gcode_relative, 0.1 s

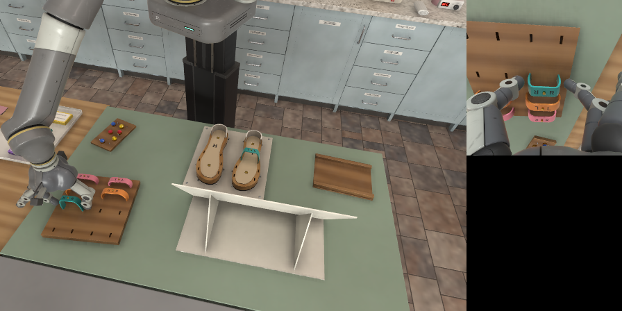R 707 34 51, 0 0 -100, 44 -90 0, 74, tips 0 -49 176, 30 124 157, 0 47 178, -30 125 157. Base. Camera 919 664 847, -59 -30 -75, -51 86 6

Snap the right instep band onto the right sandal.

G91 G1 X0.0 Y0.0 Z0.0 A0.0 B0.0 C0.0 S74.2
